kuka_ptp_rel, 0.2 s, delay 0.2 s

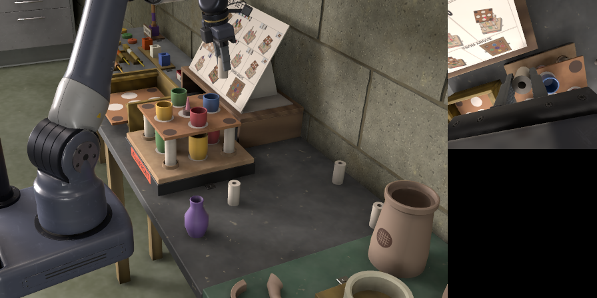R joints -24 35 62 -7 73 34, 573 204 251, 20 -3 -98, -15 -99 0, 28. Torso joints 431. Base. Camera -187 -949 760, 48 72 -49, 84 -54 3

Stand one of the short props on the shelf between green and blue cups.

PTP_REL {A1 -1.31, A2 0.55, A3 2.63, A4 -0.37, A5 -2.99, A6 1.80}
GRIP(24.3)
